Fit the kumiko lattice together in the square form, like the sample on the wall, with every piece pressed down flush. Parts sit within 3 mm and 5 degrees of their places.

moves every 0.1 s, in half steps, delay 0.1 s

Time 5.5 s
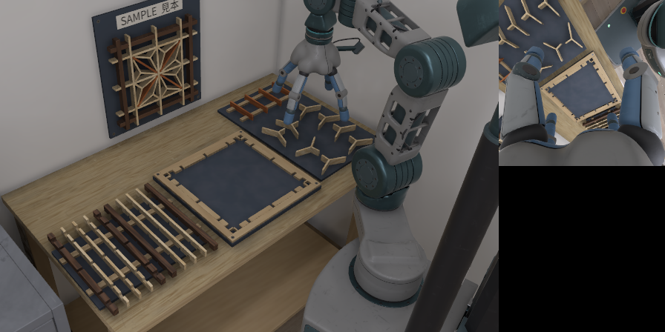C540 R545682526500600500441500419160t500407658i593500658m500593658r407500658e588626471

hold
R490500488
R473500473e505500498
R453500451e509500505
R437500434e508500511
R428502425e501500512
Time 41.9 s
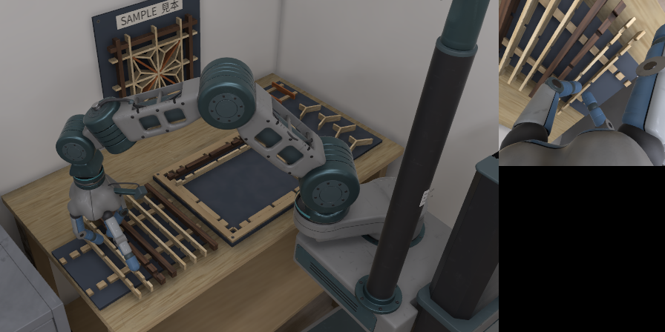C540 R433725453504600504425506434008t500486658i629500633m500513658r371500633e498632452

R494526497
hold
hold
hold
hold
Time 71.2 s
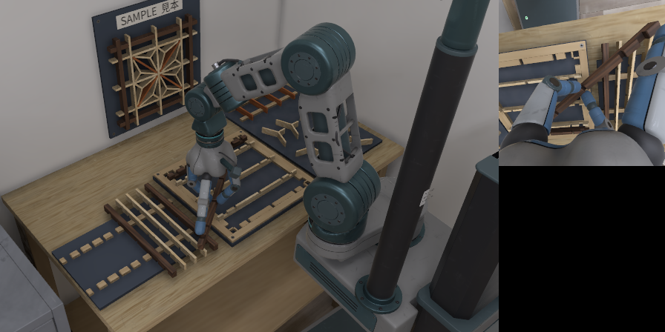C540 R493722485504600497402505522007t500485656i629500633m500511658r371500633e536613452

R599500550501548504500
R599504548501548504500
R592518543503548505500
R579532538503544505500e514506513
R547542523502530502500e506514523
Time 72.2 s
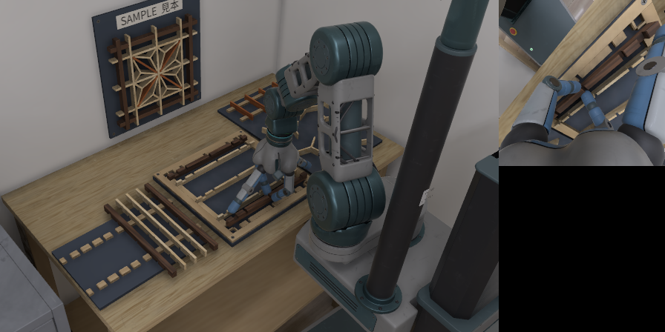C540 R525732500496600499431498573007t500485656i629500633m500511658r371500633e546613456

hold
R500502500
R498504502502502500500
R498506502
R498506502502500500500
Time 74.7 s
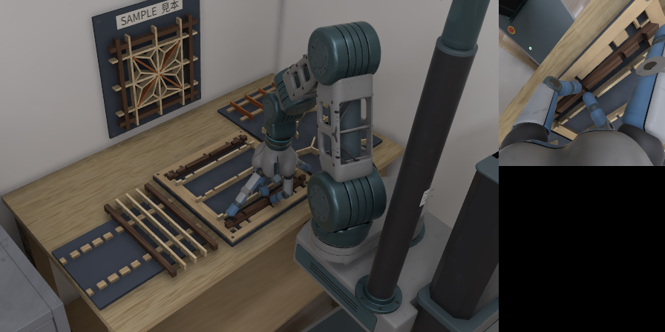C540 R524734500496600501432497573011t500485656i629500633m500516658r371500633e546613458

Rt500495502
hold
hold
R500480500500498500500t500500501
R496458497500494500500t500501500m500501500
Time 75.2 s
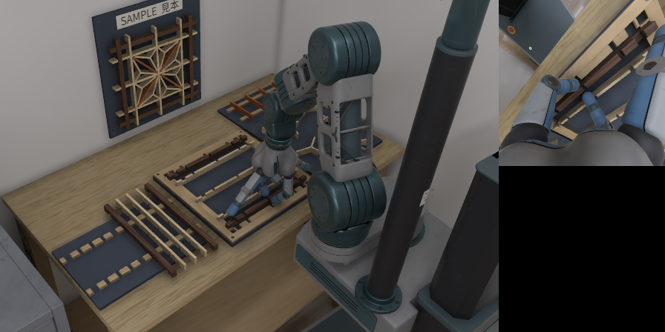C540 R525734500496600501432497573015t500481658i629500633m500515658r371500633e546613458

R470448487500480500500
R441454475498464498500
R418472467497452495500
R407488461497448495500
R404498459499446496500
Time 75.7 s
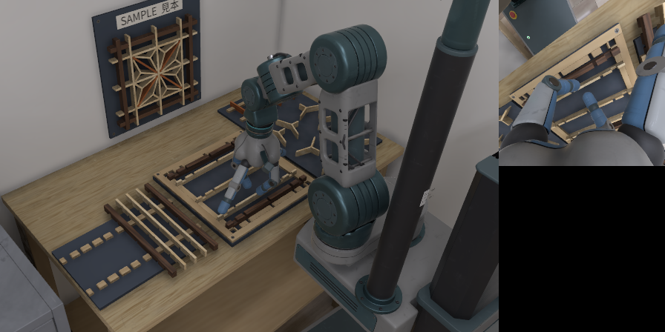C540 R511723495498600499414499551015t500482658i629500633m500516658r371500633e546612450

R404500459499446496500
R404500459499446496500
R403500461500446498500
R403500461500448498500e448524497
R404500459500448498500e444528494
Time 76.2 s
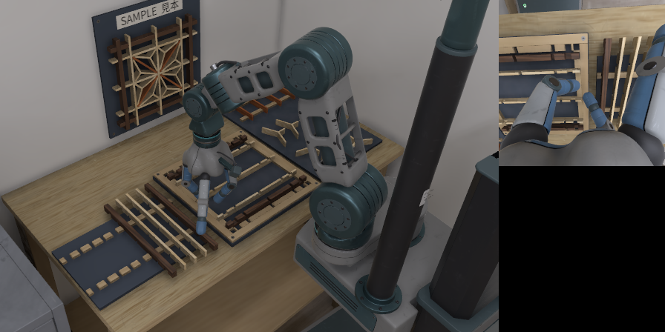C540 R486723484503600499400503503015t500482658i629500633m500516658r371500633e534615452

R404502459500446498500
R405502461502446498500
R405500461502446498500
R406502459502448498500
R408510459502450498500
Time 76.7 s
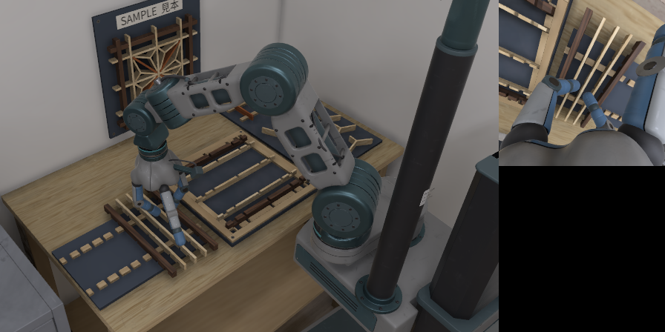C540 R460723473506600503411507455015t500482658i629500633m500516658r371500633e517623450

R419518465502454498500
R449530477502470500500
R479536492502486502500
R496524499
hold
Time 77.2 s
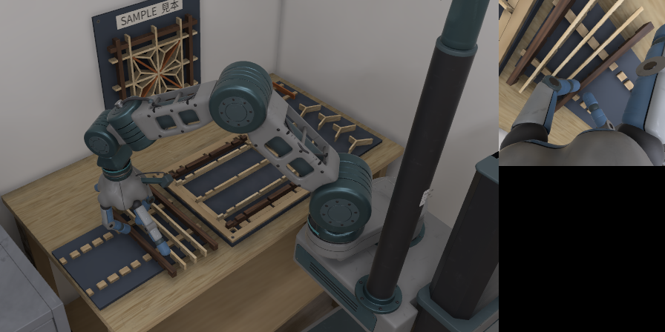C540 R446730467507600506428509432015t500482658i629500633m500516658r371500633e504631449

hold
R502500500500500500500
hold
Rt500502500
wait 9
R500502502
R500506502e501508496
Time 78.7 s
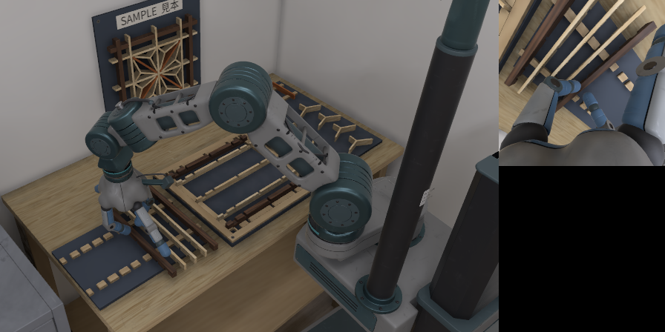C540 R446730467507600506428509432013t500484658i629500633m500516658r371500633e504632449

R500510502
R500510500
R500510502
R500510500
R500510498
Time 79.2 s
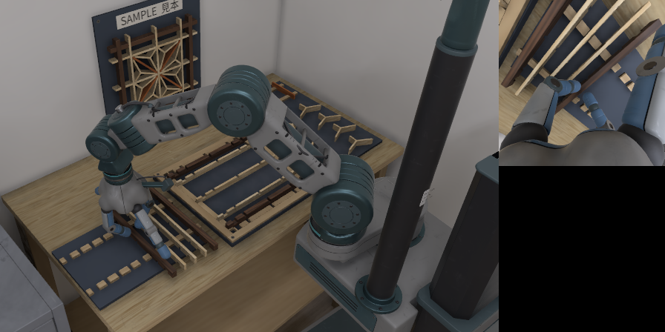C540 R446732468507600506428509432013t500484658i629500633m500516658r371500633e503633449

R500512500
R500512502
R500510502
R500508500
hold
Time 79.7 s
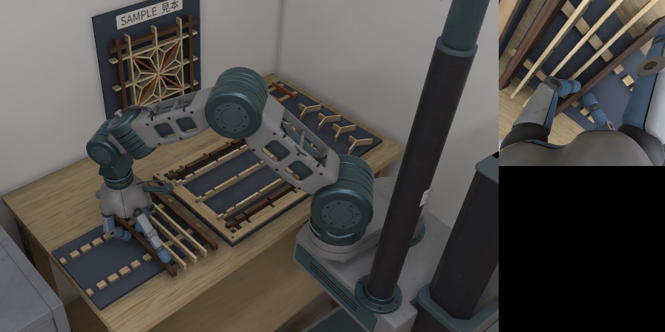C540 R446735468507600506428509432013t500484658i629500633m500516658r371500633e502634449

hold
hold
Rt500503500m500496500
hold
hold
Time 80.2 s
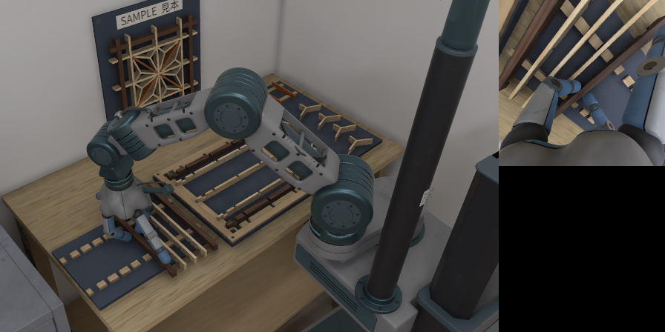C540 R446736468507600506428509432011t500485658i629500633m500514658r371500633e502635449

Rt500503499m500496500
Rt500503498m500494499
Rt500504497m500493498
Rt500505496m500492496
Rm500492495
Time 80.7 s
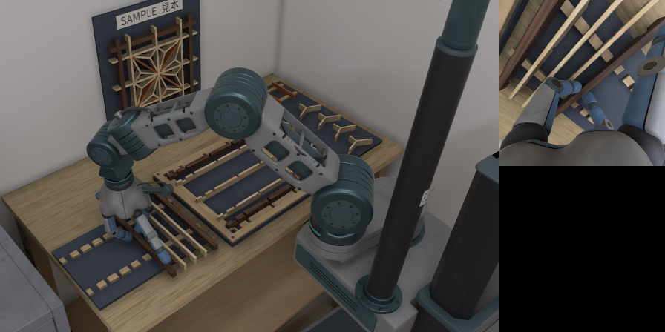C540 R446736468506600506428509432008t500486657i629500633m500513659r371500633e502635449

Rt500505497m500493496
R502500500
hold
hold
hold
R500486500
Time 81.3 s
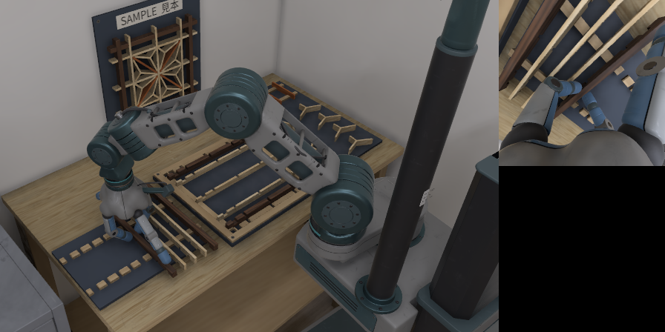C540 R446736468506600506428509432008t500486656i629500633m500513658r371500633e502635449

R500468500
R503448505
R514438513498500502500
R538448537
R564468564496500499500
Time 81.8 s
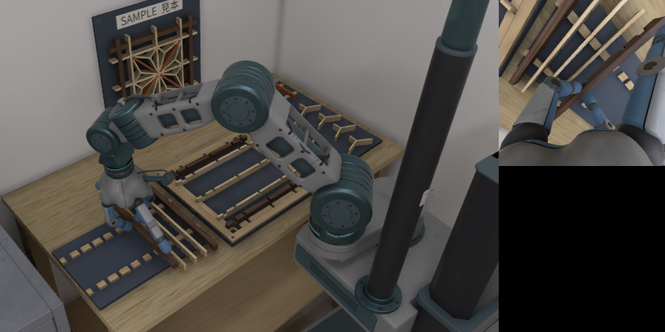C540 R447726469506600506428508432008t500486656i629500633m500513658r371500633e506630449

R576486576496500499500
R578494577496500501500e546476528
R578498577
R578500577498500500500
R579500579498500500500
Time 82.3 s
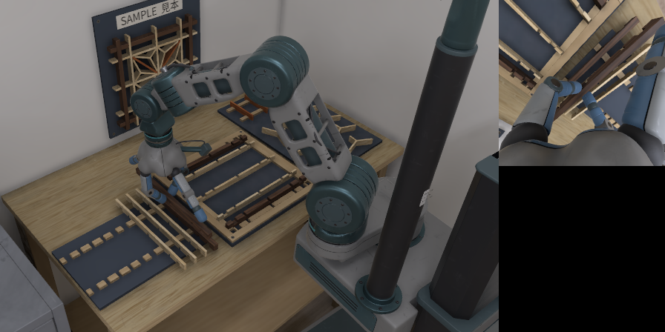C540 R466722487504600503428505431008t500486656i629500633m500513658r371500633e519622456

R579500579498500500500
R578498577498500500500
R578500577496500499500
R578500577
R579500579498502500500e522500536
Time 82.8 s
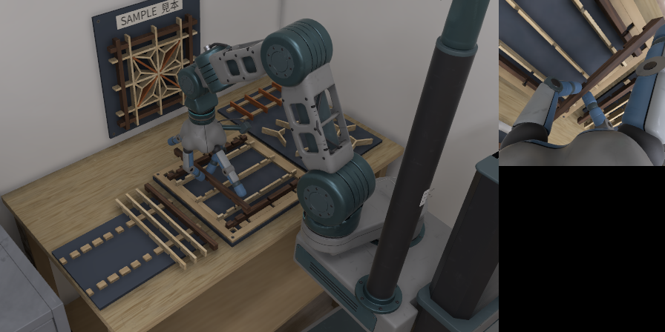C540 R487722507504600500428503431008t500486656i629500633m500513658r371500633e528617465

R580500577498502500500e522500536
R578500577496500501500e521502542
R577500579
R578500577498500500500
R574508574498502500500
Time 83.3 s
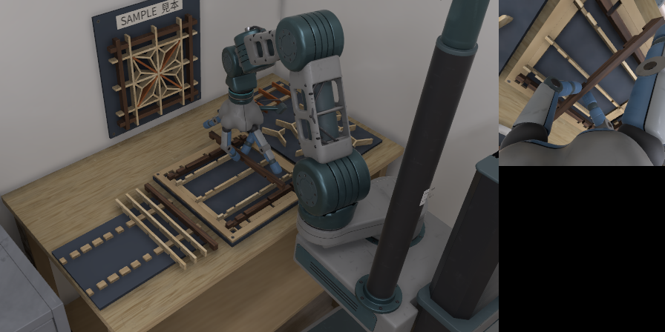C540 R508722528502600497428500431008t500486656i629500633m500513658r371500633e534617476

R567518569
R545530545498500500500
R519536518
R504526503
hold
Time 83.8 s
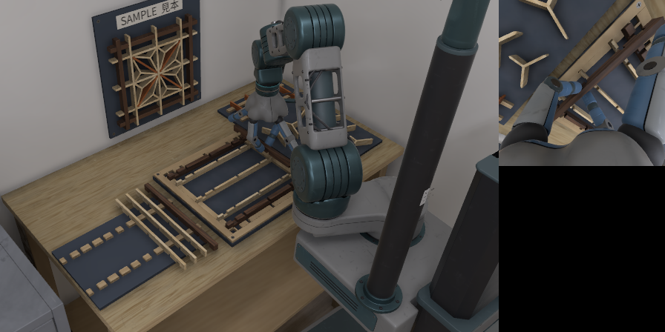C540 R522728542502600495428498431008t500486656i629500633m500513658r371500633e536620489

R500500500
hold
hold
R500500500500500502500
R500502500497502506500
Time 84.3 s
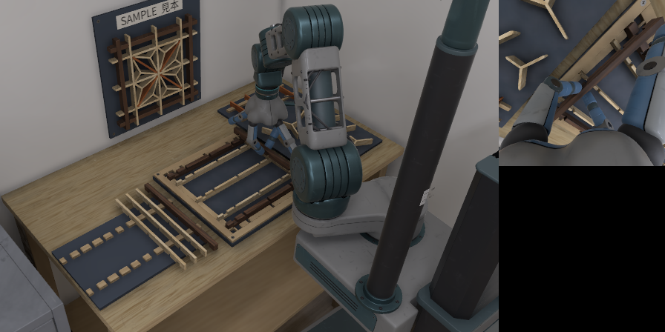C540 R522729542502600495427499431008t500486656i629500633m500513658r371500633e536620490

R500504500495502507500
R500506498493502507500
R500508498493500505500
R500510500
R500512500
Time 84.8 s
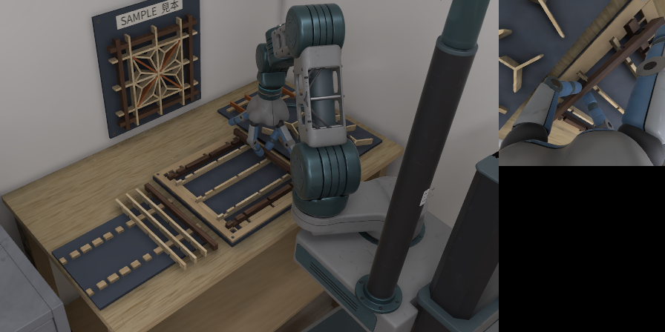C540 R521730541497600491427492432008t500486656i629500633m500513658r371500633e537621492

R500512500
R500510500
R500508500
R500506500
R500504500
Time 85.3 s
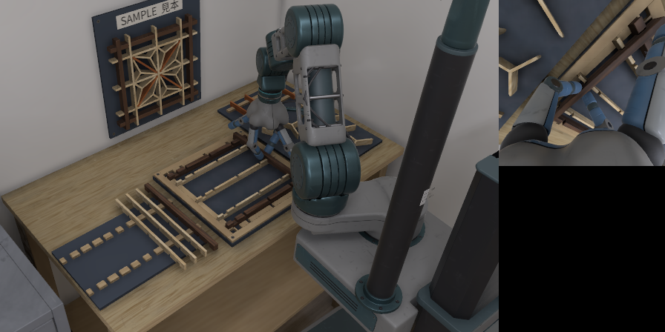C540 R521733541497599490427491432008t500486656i629500633m500513658r371500633e537622494

hold
hold
hold
Rt500496502m500503500
Rt500494503m500505500
Rt500493504m500506500
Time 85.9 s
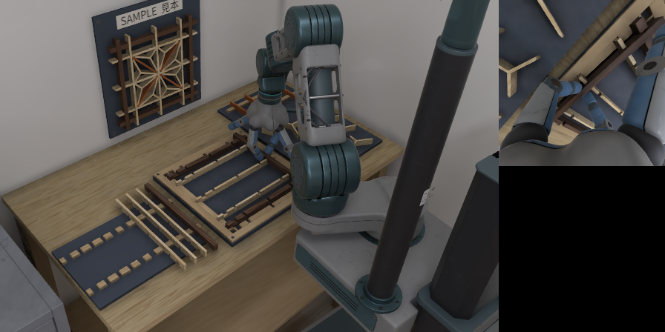C540 R521734541497600490427491432009t500486657i629500633m500513659r371500633e537622495

Rt500494503m500504500
Rm500499500
Rt500497501
Rt500498500m500497500
Rt500499499
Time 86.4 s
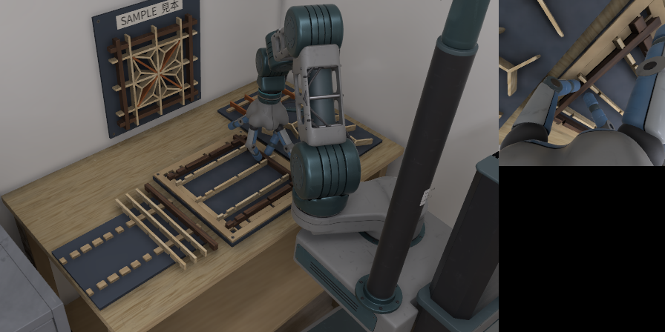C540 R521733541497600491427491432015t500483659i629500633m500517658r371500633e537622494

Rt500501498
R502502500t500502498
Rt500503498
Rt500501500m500501500
Rt500500501
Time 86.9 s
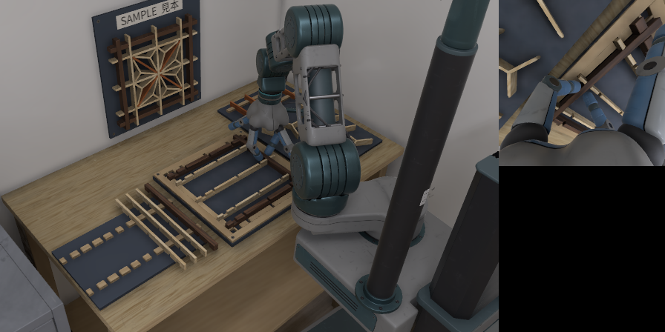C540 R522734541497600490427491432012t500484656i629500633m500516658r371500633e537622495

hold
R498492500504500501500
R496480497509500497500t500500501
R492478488513500496500
R483488481513500496500m500501499
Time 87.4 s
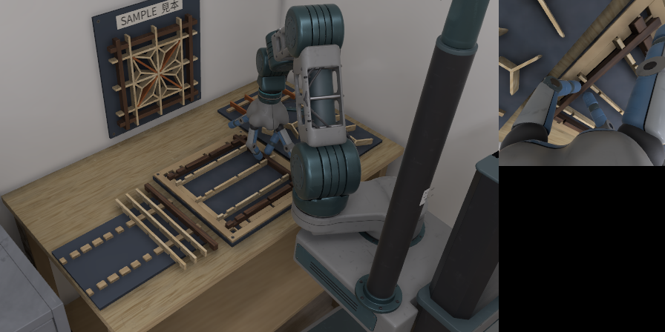C540 R521732541498600493427494432013t500484657i629500633m500516658r371500633e537621492

R483500483511500498500
R492508490
R498508498m500501500
hold
R500500500t500498500
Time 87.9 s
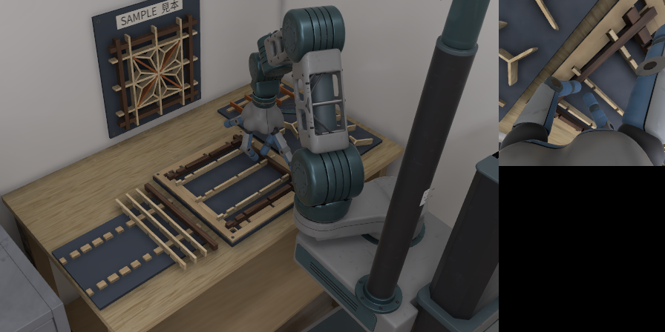C540 R519731538499600501427500432013t500485657i629500633m500517658r371500633e536619486

R500492500t500497500
R500490500t500496500
Rt500499500
Rt500501500
Rt500502500
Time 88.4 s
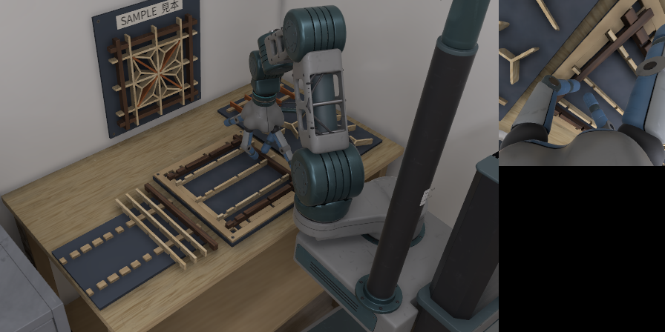C540 R518730538499600501427500432016t500482657i629500633m500517658r371500633e536619485

hold
R500496500t500501500
R497478495
R488462488
R462464463
R437478440500500498500
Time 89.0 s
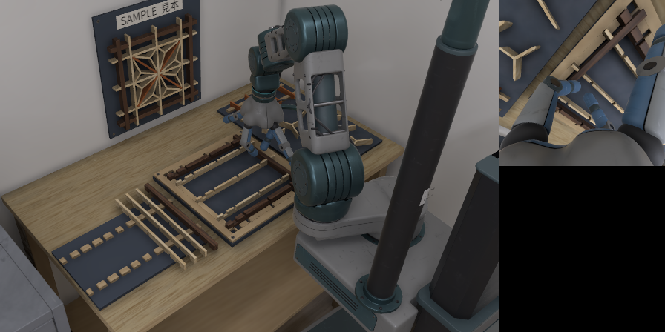C540 R517726537499600501427500432014t500484657i629500633m500517658r371500633e537617482

R426492426
R423498421500500498500e480504452
R422500423e482506452
R422500423
R422500423502498498500
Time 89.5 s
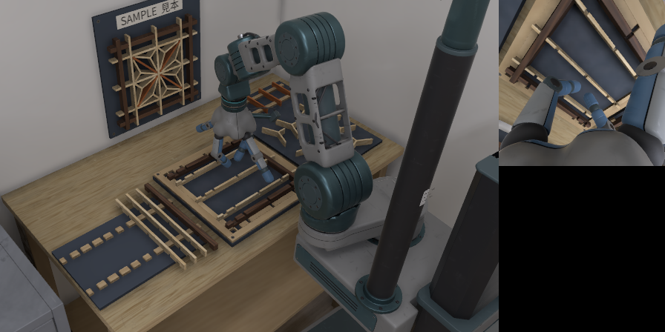C540 R499723519501600501427502432014t500484657i629500633m500517658r371500633e532617469

R422500423
R422500423
R424500424500500500500
R424500424
R422500423500500500500
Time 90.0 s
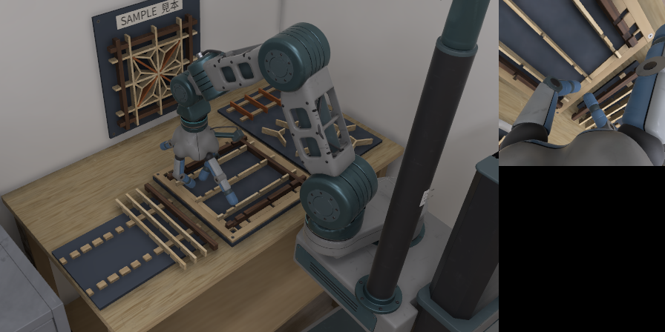C540 R478723499502600503427504432014t500484657i629500633m500517658r371500633e525618461

R422500423500500498500
R422502425e461526469
R426508426500498500500
R433516433
R457528458
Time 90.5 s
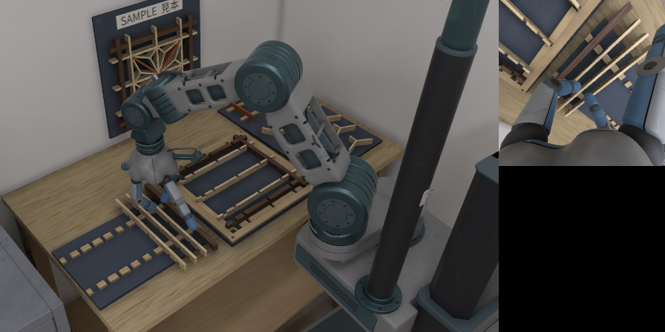C540 R457724478504600503427505431014t500484657i629500633m500517658r371500633e514624453

R481536482
R496526497500500502500
hold
hold
hold
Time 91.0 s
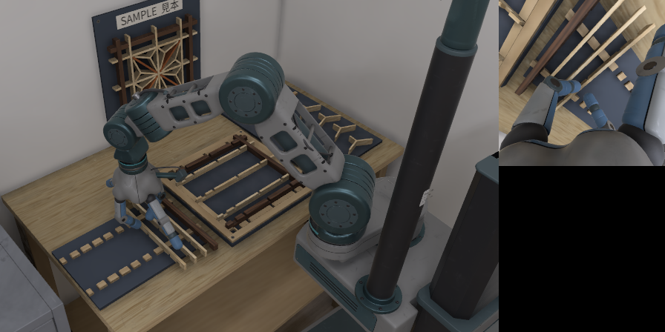C540 R451730473504600504428505431014t500484657i629500633m500518658r371500633e508628452

hold
Rt500502500m500496500
hold
hold
hold
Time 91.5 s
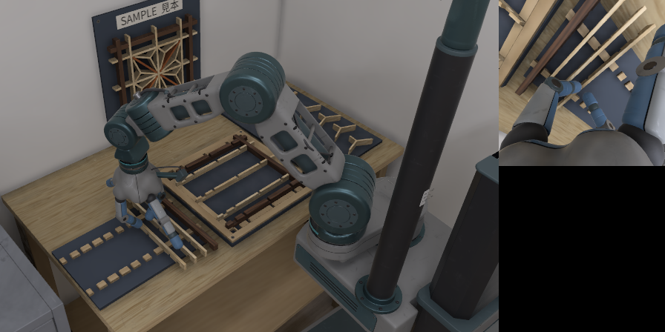C540 R451730473504600503428505431010t500486657i629500633m500515658r371500633e509628452

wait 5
R500502500
R498506500
R498510500
R498510500502500498500
R500510500
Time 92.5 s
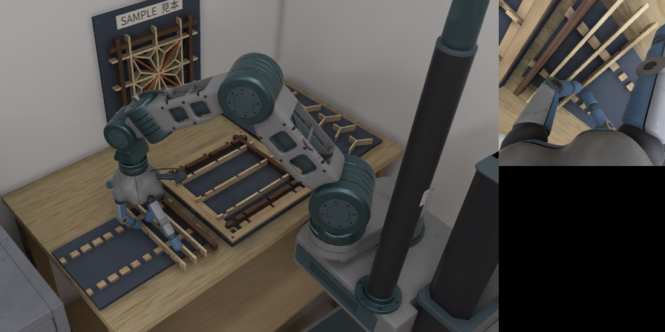C540 R451731473504600504428505431009t500486657i629500633m500514658r371500633e508629452

R500510500
R500512500
R500512500
R500512500
R500510500
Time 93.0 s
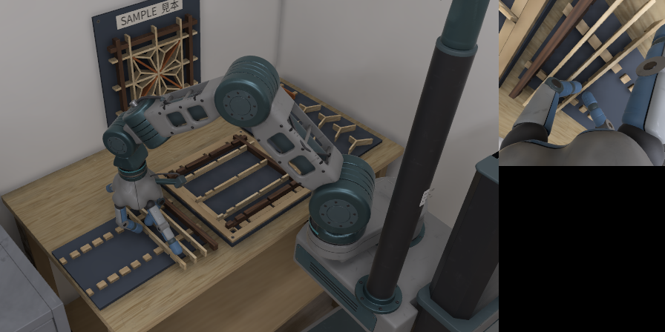C540 R451734472504600504428506431009t500486657i629500633m500514658r371500633e506630452

R500508500
hold
hold
hold
Rt500504500m500496500
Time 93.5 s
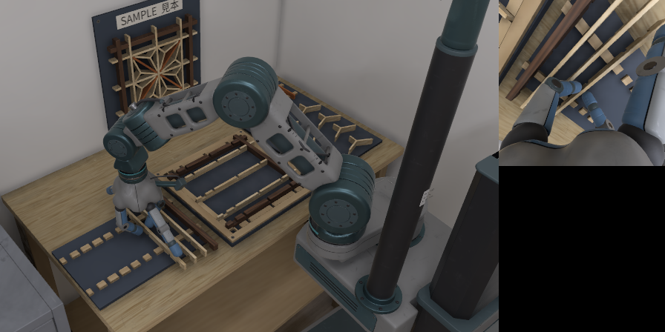C540 R451736472504600504428506431009t500486657i629500633m500514658r371500633e506631452

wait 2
Rt500503500m500497500
Rt500504499m500495498
Rt500506499m500493498
Rt500506498m500492496
Rt500507497m500491495
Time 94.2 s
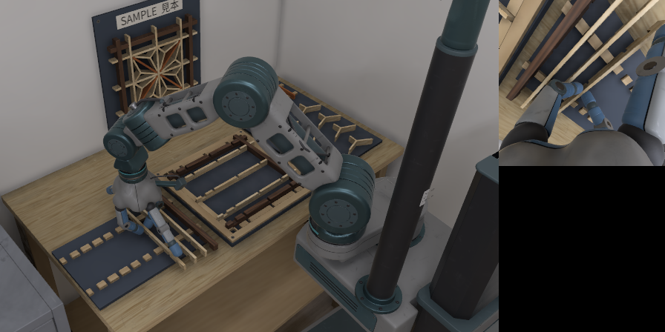C540 R451736472504600504428506431002t500490658i629500633m500511659r371500633e506631452

Rt500507495m500492495
hold
hold
R500500500
hold
